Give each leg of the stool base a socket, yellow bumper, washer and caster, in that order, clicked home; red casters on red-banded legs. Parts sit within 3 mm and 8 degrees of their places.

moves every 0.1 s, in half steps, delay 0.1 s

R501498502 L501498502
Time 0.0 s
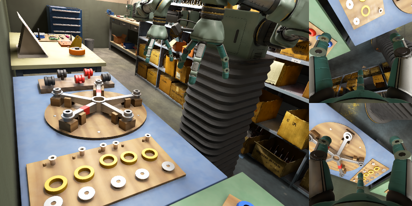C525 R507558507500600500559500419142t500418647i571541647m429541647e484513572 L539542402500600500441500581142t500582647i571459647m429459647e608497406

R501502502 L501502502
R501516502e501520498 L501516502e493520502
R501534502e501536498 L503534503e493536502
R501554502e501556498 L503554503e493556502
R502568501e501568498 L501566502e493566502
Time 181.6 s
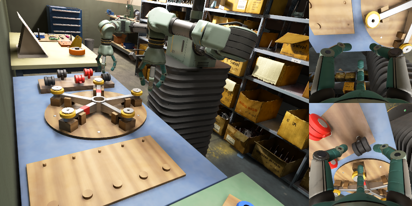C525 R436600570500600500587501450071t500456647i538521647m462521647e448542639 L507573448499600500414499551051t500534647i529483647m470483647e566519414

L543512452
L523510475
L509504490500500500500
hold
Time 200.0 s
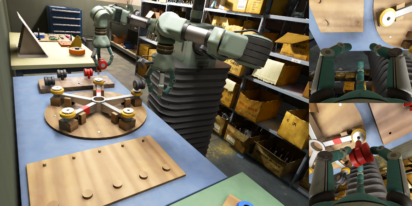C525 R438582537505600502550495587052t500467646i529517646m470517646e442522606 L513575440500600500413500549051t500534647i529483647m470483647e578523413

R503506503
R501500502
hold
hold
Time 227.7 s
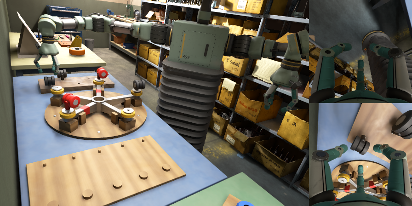C525 R369600531499600496587503550071t500456646i537522646m462522647e423536579 L626575437500600500407500463051t500534647i529483647m470483647e688523470

hold
hold
hold
hold
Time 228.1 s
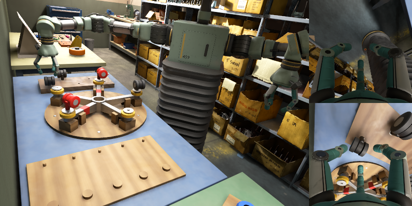C525 R369601531500600500587500550071t500456646i537522646m462522647e423537577 L626575437500600500407500463051t500534647i529483647m470483647e688523470

hold
R502496501
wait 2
R504510499500498500500
R505526497
R505544497
R504550499t500504501i497498501m504498500
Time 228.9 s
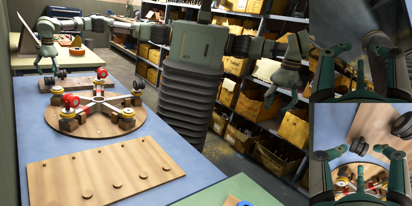C525 R369602531500600500587500550071t500456646i537522646m462522647e423537577 L626575437500600500407500463051t500534647i529483647m470483647e688523470

R502546501i496498501m505497500
R501536502500500500500t500505500i496498500
R501522502t500505500i495497500m505497500
Rt500506500i495497500m505497500
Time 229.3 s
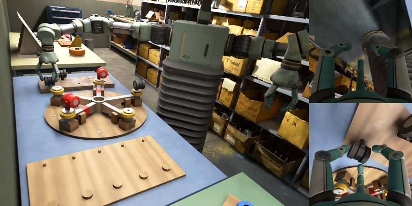C525 R369610531500600500586500551063t500460647i534520647m466520647e422538575 L626575437500600500407500463051t500534647i529483647m470483647e688523470

Rt500505500i495497500m505497500
Rt500501500i499499500m501499500
Rt500512497i485491495m515491495
Rt500524491i471483486m528484486
Rt500532486i462479478m537479478
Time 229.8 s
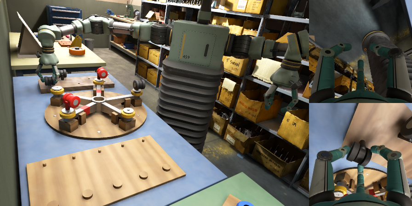C525 R369612531500600500586500551057t500464647i532518647m469518647e422538575 L627575437500600500407500463051t500534647i529483647m470483647e688523470

R504496501
R504494501t500529487
R504488501
R504470501
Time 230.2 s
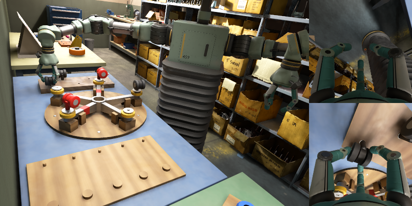C525 R369612531500600500586500551051t500467646i530517646m471517646e422538575 L626575437500600500407500463051t500534647i529483647m470483647e688523470

R504448499
R511426491500498500500
R520418479500492500500
R530422467501480498500
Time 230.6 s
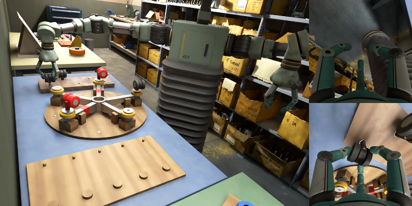C525 R369606531500600500586500551051t500467646i529517646m471517646e423537576 L626575437500600500407500463051t500534647i529483647m470483647e688523470

R534434460501466498500
R538444452499456498500
R541452449498450499500
R544456448498450499500
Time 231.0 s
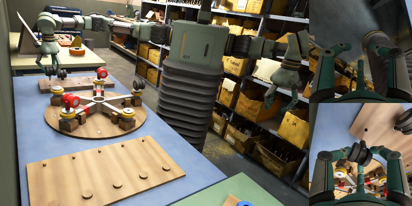C525 R374595524501600500578499563051t500467646i529517646m471517646e422536575 L626575437500600500407500463051t500534647i529483647m470483647e688523470

R546458446498448499500
R546460446499450498500
R547462444499450498500
R547466443499450498500
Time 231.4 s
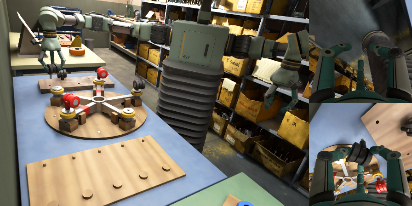C525 R381588515501600499556500583051t500467646i529517646m471517646e422535573 L626575437500600500407500463051t500534647i529483647m470483647e688523470

R547468443498450499500
R547470443498450499500
R547472443498450499500
R549476443499450498500
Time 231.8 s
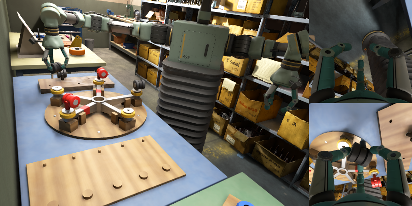C525 R387584507502600499534500594051t500467646i529517646m471517646e421535567 L626575437500600500407500463051t500534647i529483647m470483647e688523470

R549482443499452498500e495488457 Le497500497
R547494444499462498500
R541506451498474499500
R530516467t500527488m536481479
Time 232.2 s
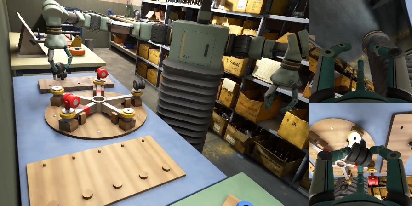C525 R396581496504600499504500600051t500467646i529517646m471517646e420534561 L626575437500600500407500463051t500534647i529483647m470483647e688523470

R517520484
R507516496
hold
hold
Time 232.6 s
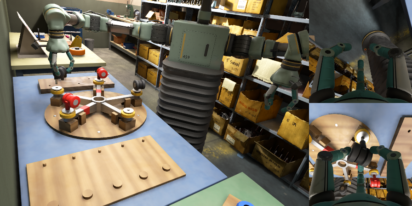C525 R399584492504600499499501600051t500467645i530517646m471517646e420534558 L627575437500600500407500463051t500534647i529483647m470483647e688523470

hold
hold
R502498501502500501500
R500500500506500500500
R501502498509500498500
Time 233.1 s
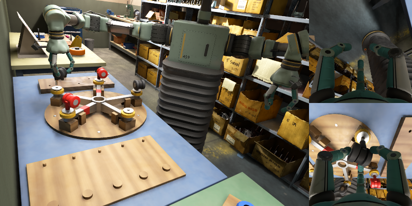C525 R399585492504600499499501600051t500467645i530517646m471517646e420534559 L627575437500600500407500463051t500534647i529483647m470483647e688523470

R499504498509500498500
R501506498506500500500i463480478
R500508500
R501510502502500501500
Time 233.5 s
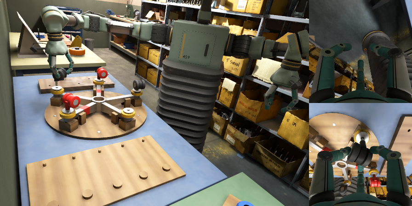C525 R399586491505600504499496600051t500467645i530517646m471517646e420534555 L627575437500600500407500463051t500534647i529483647m470483647e688523470

R501512502
R503510503
R504506499
R504502499
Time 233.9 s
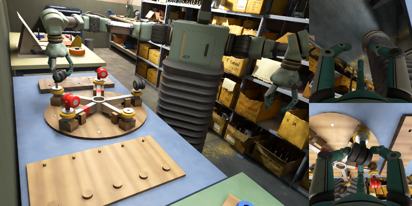C525 R399589491505600505499495600051t500467645i530517646m471517646e420535555 L627575437500600500407500463051t500534647i529483647m470483647e688523470

R504504499
R504508501
hold
hold
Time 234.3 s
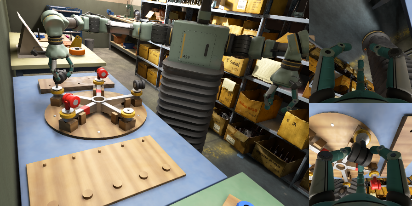C525 R399590491505600505499495600051t500467645i530517646m471517646e420535555 L627575437500600500407500463051t500534647i529483647m470483647e688523470

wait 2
R501500502t500531485i458478472m541478473
R502512501t500533484i456477470m543477471
R501522502i456477469m543477470
R501530502501500498500
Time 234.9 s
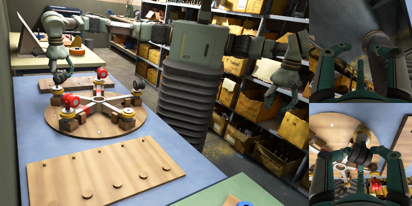C525 R399591491504600505499495600051t500468645i529518646m471517646e420535555 L627575437500600500407500463051t500534647i529483647m470483647e688523470

R499532502
R499532502501500496500
R499536502501500496500
R498540501
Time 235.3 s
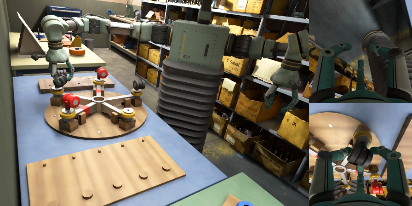C525 R399595491505600504499496600050t500469645i528518645m471517646e420537555 L627575437500600500407500463051t500534647i529483647m470483647e688523470

R497542503t500533484i459474473m543475471
hold
hold
hold
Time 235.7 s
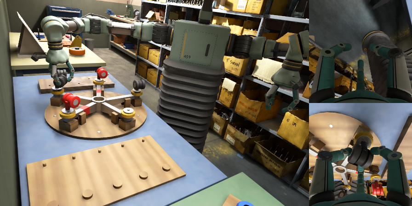C525 R399595490506600504499496600050t500470644i529519644m471518646e420537554 L628575437499600500407499463051t500534647i529483647m470483647e688523470

R498530506
R498518508
R497508510t500529486
R498502508t500522490i467480482m534480481
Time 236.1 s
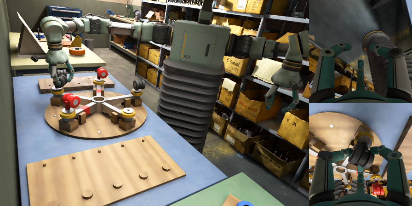C525 R400596490507600504499496600048t500472643i529517645m471517646e420537553 L627575437500600500407500463051t500534647i529483647m470483647e688523470

R498500508t500508497i487493496m513493496
Rt500499500i500501500m500501500
Rt500499500i501501500m499501500
Rt500498500i502502500m499502500
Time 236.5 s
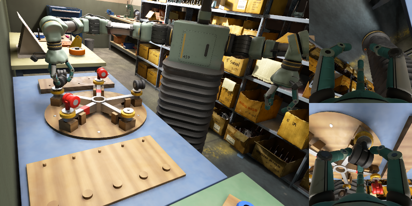C525 R399595490507600505499495600051t500469643i530517645m469517646e420537554 L627575437500600500407500463051t500534647i529483647m470483647e688523470

Ri502501500m499502500
Rt500499500i502501500
Ri501501500
R501496504m500501500
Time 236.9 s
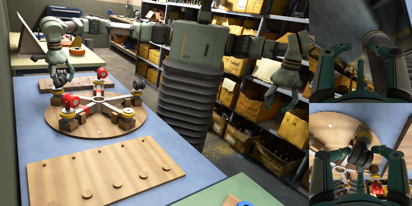C525 R399596491507600505499495600057t500467643i533519645m467519646e420537554 L627575437500600500407500463051t500534647i529483647m470483647e688523470

R501478504
R501456504t500496500i503502500m496503500
R498430506t500493502i504502501
R496416515500498500500t500491502i504502501
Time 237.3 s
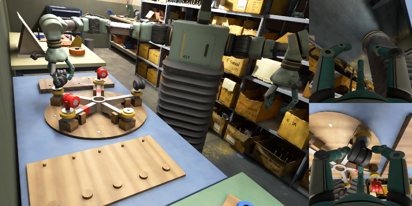C525 R399592491507600505499495600062t500463644i534520645m465520646e420536554 L626575437500600500407500463051t500534647i529483647m470483647e688523470

R487422546500492500500t500494502
R476442580499482502500
R464468613498466501500m499500501
R456490629497450503500i501501501
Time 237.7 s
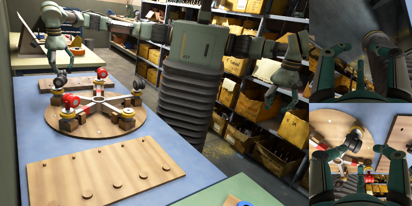C525 R396581499506600505493495600071t500456646i537521646m463522646e420533558 L627575437500600500407500463051t500534647i529483647m470483647e688523470

R454506637497440503500
R453516638497434503500i501500500
R453522638497434503500
R453526638496434505500e529520595
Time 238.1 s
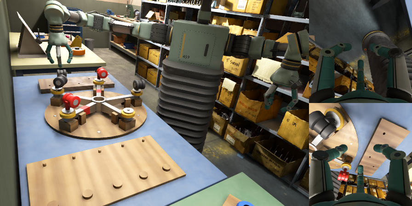C525 R388582521503600505461497592072t500456646i538522647m462522647e422535575 L627575437500600500407500463051t500534647i529483647m470483647e688523470

R454530637498434506500e533518590
R456534637496434505500e535522584
R456540635496434505500
R457546631497436503500
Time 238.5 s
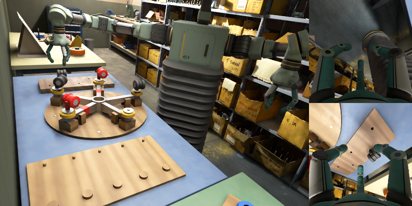C525 R380588543499600503431497572072t500456646i538522646m462522647e427538591 L627575437500600500407500463051t500534647i529483647m470483647e688523470

R461550618499450504500
R466548599499468504500
R477540568499484502500
R488530544
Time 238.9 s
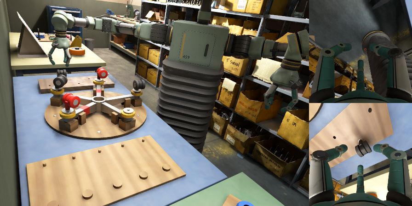C525 R374596561497600501414496551072t500456646i538522646m462522647e433540601 L626575437500600500407500463051t500534647i529483647m470483647e688523470

R494520521499498496500
R499512510498500493500
hold
R501500502
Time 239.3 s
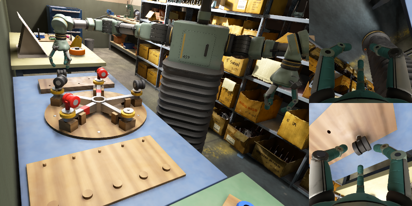C525 R372600565499600500413499550072t500456646i538522646m462522647e433541602 L626575437500600500407500463051t500534647i529483647m470483647e688523470

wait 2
R502496501
hold
R502506501e495508495
R501522502e495514495
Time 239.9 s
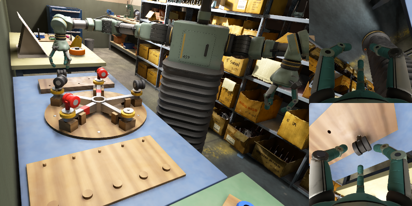C525 R372600565500600500413500550072t500456646i538522646m462522647e433541601 L626575437500600500407500463051t500534647i529483647m470483647e688523470

R501538502e497520495
R501550502e499522496
R501550502500500500500t500505501i496498500m505497500
R504544501
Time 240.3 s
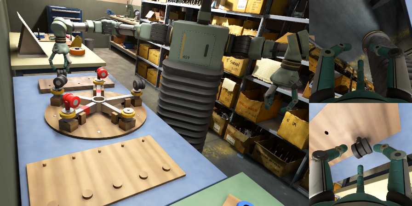C525 R372605565500600500413500550072t500456646i538522646m462522647e433543601 L627575437500600500407500463051t500534647i529483647m470483647e688523470

R504532501t500505500i496498500
Rt500506500i496498500m505497500
Rt500506500i496498500m505497500
Rt500505500i496498500m505497500
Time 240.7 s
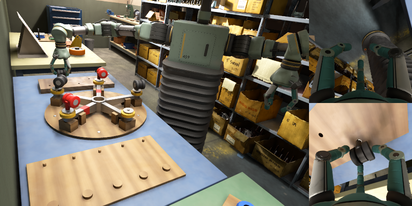C525 R372612565500600501413500550062t500461647i535520647m467519647e433545600 L626575437500600500407500463051t500534647i529483647m470483647e688523470

Rt500505499i494496499m507496498
Rt500517494i479488492m521488491
Rt500528488i467481483m534481481
Rt500531486i463479480m537478478
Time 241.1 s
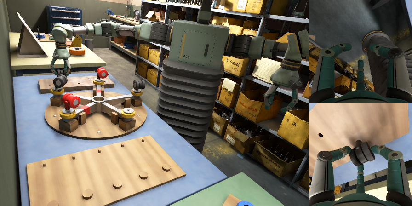C525 R372612565500600500413500550054t500466647i531518646m471518646e433545600 L626575437500600500407500463051t500534647i529483647m470483647e688523470

R501494502m535478479
R501492502i465480481
R501480502
R501460502
R510440494
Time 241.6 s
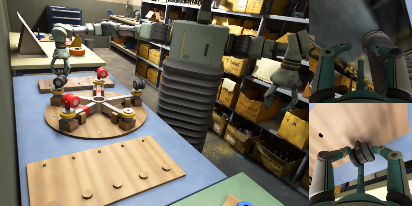C525 R372612565500600500413500550052t500467646i530517646m471518646e433545600 L626575437500600500407500463051t500534647i529483647m470483647e688523470

R524424482
R547422459e505482512
R570428436e507490512
R588440416e503498505
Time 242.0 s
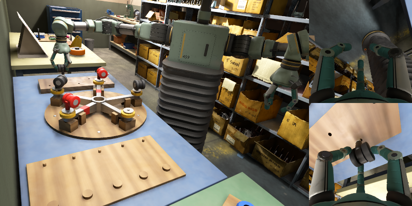C525 R375602563500600500413500550052t500467646i530518646m471518646e433541602 L626575437500600500407500463051t500534647i529483647m470483647e688523470

R599450407e499498498
R604458402m534477479e493500488
R606464401e487496480
R608468401500500500500e481498466
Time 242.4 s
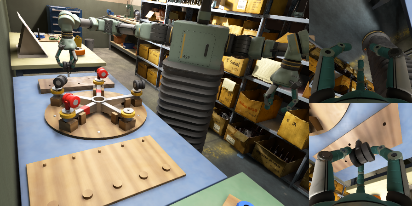C525 R389593548500600501413499550052t500467646i530518646m471518646e434541603 L626575437500600500407500463051t500534647i529483647m470483647e688523470

R608470401e475496456
R608470401e470494442
R606472401500500500500e468492435
R606474401
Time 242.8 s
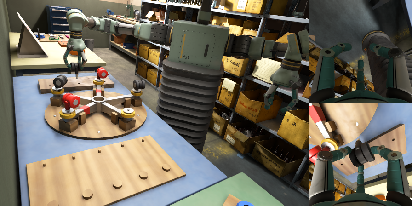C525 R404589534499600501413499550052t500467646i530518646m471517646e430541597 L627575437500600500407500463051t500534647i529483647m470483647e688523470

R606476401
R608478401502500501500
R609480400
R609480400
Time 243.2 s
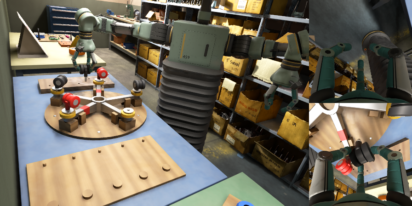C525 R424585515499600501413498550052t500467646i530518646m471517646e425538584 L627575437500600500407500463051t500534647i529483647m470483647e688523470

R607480399m534476479
R608482401
R608484401
R608486401500500500500e501468353
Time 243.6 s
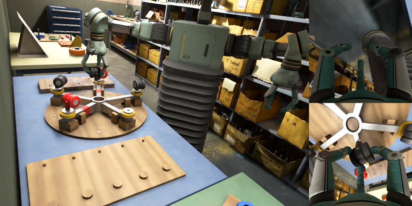C525 R441582499498600502413497550052t500467646i530518646m471517646e421533564 L627575437500600500407500463051t500534647i529483647m470483647e688523470

R607486399e514468344
R607488399e525472345
R609490400500500500500
R608494401
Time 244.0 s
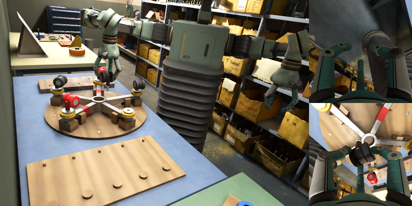C525 R458580482498600503413497550052t500467646i530518646m471517646e422528539 L627575437500600500407500463051t500534647i529483647m470483647e688523470

R608498401
R599504407
R587512420
R564516443
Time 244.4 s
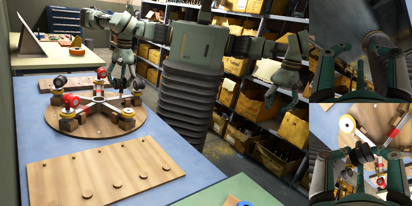C525 R476580465498600503413496550052t500467646i530518646m471517646e430526515 L627575437500600500407500463051t500534647i529483647m470483647e688523470

R538520469
R516518488
R502512499
hold
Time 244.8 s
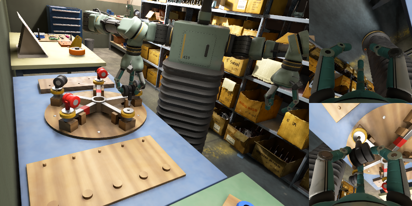C525 R484584457498600503413497550052t500467646i530518646m471517646e435527505 L627575437500600500407500463051t500534647i529483647m470483647e688523470

hold
hold
hold
hold
hold
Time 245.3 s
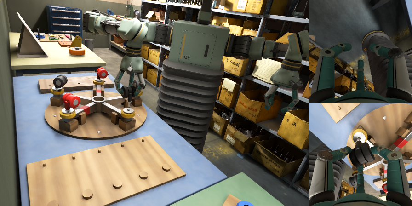C525 R484585457498600503413497550052t500467646i530518646m471517646e435528505 L627575437500600500407500463051t500534647i529483647m470483647e688523470

R497498503
hold
R497498503
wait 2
R498500501
R496504501502500499500
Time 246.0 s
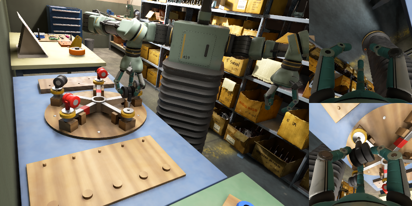C525 R484585458498600503413497550052t500467646i530518646m471517646e435528505 L627575437500600500407500463051t500534647i529483647m470483647e688523470

R496508501505500497500
R496510501507500496500
R498510501
R499512502
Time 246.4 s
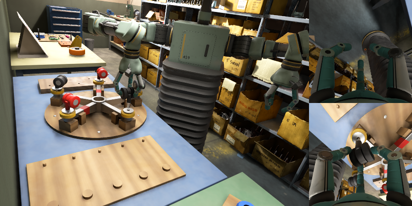C525 R483586457499600505413497550052t500467646i530518646m471517646e435529505 L627575437500600500407500463051t500534647i529483647m470483647e688523470

R499512502
R499514502
R499512502
R499512502
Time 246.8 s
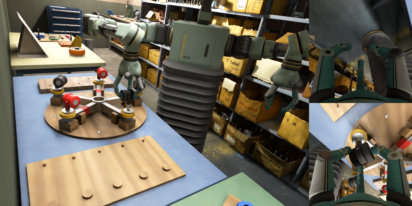C525 R483589457500600506413497549052t500467646i530518646m471517646e435530505 L627575437500600500407500463051t500534647i529483647m470483647e688523470

R499510504i467479482m534475479
hold
R499502504
hold
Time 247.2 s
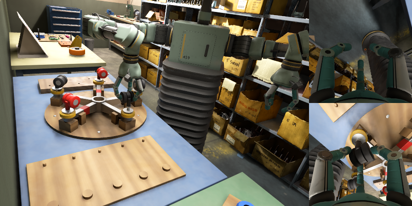C525 R483591457500600506413497549052t500466646i529517646m470516646e435532505 L627575437500600500407500463051t500534647i529483647m470483647e688523470

hold
R499504502t500535483i462477476m540474473
R499518502t500536481i461476474m541473471
R499530502
R499538502501500502500t500536481
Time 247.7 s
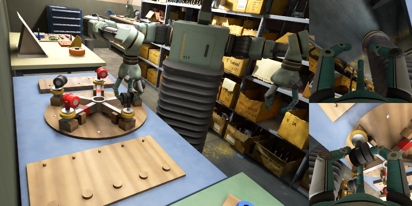C525 R483592457500600506413497550052t500466646i529517645m470516646e435532505 L627575437500600500407500463051t500534647i529483647m470483647e688523470

R500540500
R500540500503500503500m542472470
R500544500t500535483i461476474m543476471
R498538499
